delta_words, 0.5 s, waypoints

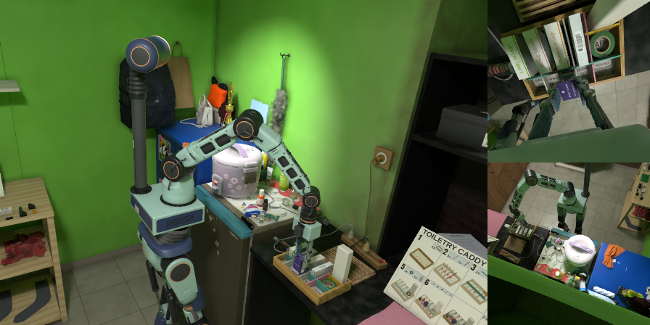R 300 882 1189, 2 100 1, 55 0 -83, 34. Base. Camera 920, 3 38 93, 100 -8 0

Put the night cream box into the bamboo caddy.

R down 22 close 33 B500500500
